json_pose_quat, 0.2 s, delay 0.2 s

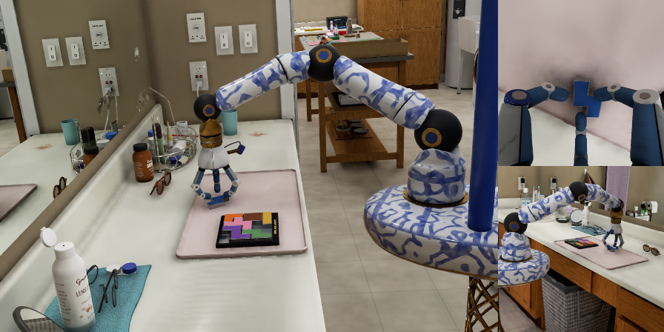R 614 162 24, -1 -1 -100, -50 87 0, 41, tips 0 -28 133, 25 14 133, -24 14 133. Base. Camera -143 1350 591, 45 -83 -33, -89 -46 -7
{"arm": {"position": [0.614, 0.162, 0.024], "rotation": [0.006, 0.259, -0.966, 0.003], "gripper": 0.041, "thumb": [0.000, -0.028, 0.133], "index": [0.025, 0.014, 0.133], "middle": [-0.024, 0.014, 0.133]}, "base": [0.000, 0.000, 0.000]}

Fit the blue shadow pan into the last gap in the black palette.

{"arm": {"position": [0.616, 0.161, 0.023], "rotation": [0.010, 0.258, -0.966, 0.003], "thumb": [0.000, -0.029, 0.133], "index": [0.025, 0.015, 0.133], "middle": [-0.025, 0.014, 0.133]}}
